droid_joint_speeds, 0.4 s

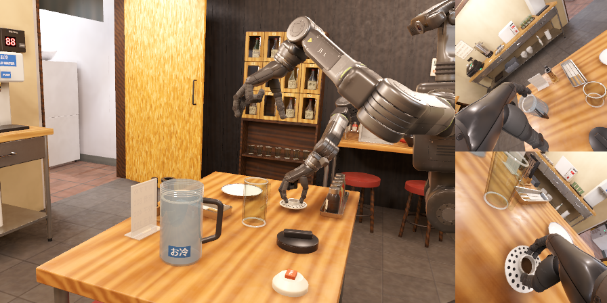R joints 88 25 -117 108 -148 57 -90, 458 -27 36, 0 0 -100, 94 34 0, 38, tips 15 20 124, 24 73 126, 6 73 125, -10 40 59, -21 40 54. L joints 102 73 -65 109 78 -92 38, 460 380 388, -1 0 -100, -99 -11 1, 96, tips 15 12 123, 23 -106 124, 6 -106 125, -10 -40 66, -21 -39 60. Torso joints 252. Base. Camera 113 1323 483, 41 -89 -20, -90 -43 4

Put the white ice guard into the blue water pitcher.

[0.33, 0.17, 0.21, 0.07, 0.58, 0.30, 0.04, 0.75, 0.000, 0.000, 0.000, 0.000, 0.000, 0.000, 0.000, 0.000, 0.000, 0.000, 0.004, -0.007, -0.002, 0.005, -0.007, 0.00, 0.00, 0.00, 0.00, 0.00, 0.00, 0.00, 0.00, 0.000, 0.000, 0.000, 0.000, 0.000, 0.000, 0.000, 0.000, 0.000, 0.000, 0.000, 0.000, 0.000, 0.000, 0.000, 0.000, 0.000, 0.000, 0.000]
